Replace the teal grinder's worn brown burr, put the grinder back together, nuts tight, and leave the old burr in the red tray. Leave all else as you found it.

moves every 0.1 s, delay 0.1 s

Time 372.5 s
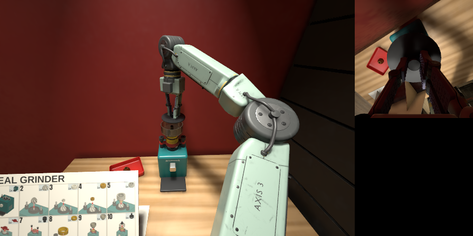C528 R492560370500600500588500453022e543536306

hold
hold
hold
R500501500
R500503500
R500505500
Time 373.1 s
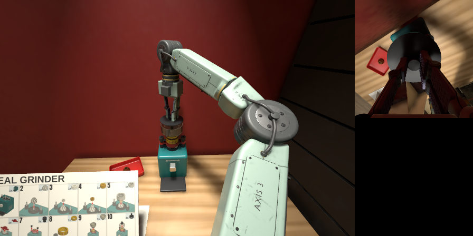C528 R491562370500600500588500453022e544537306

R500506500
R500506499
R500506499
R501505500
R501505500
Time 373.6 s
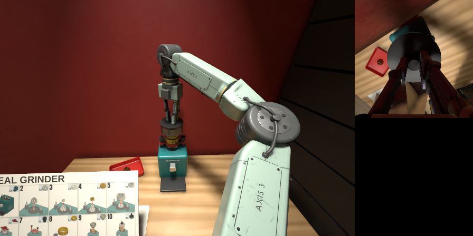C528 R491565370500600500588500453022e545538306

R500505500
Re501505502
hold
hold
hold
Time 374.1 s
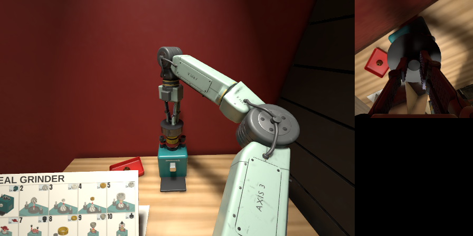C528 R491566370500600500588500453022e546539307

R500500500500500500517
hold
R500498500
R500496500
R499488500
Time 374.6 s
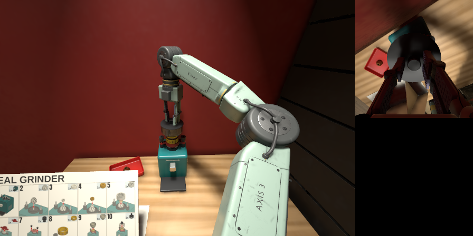C528 R491565370500600500588500453039e545539307

R499482499500500500512
R497481493
R493485485500500500520
R487491471
R481496457500500500516
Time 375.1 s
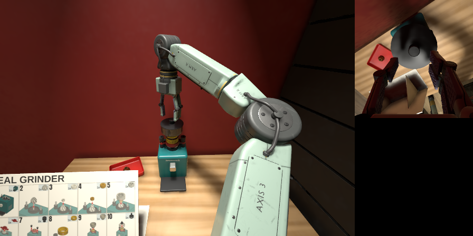C528 R487557361500600500588500453063e545534304

R478499449
R476500446499500500520
R476500447e508500495
R478500450499500501540e505506503
R483500461e502504502
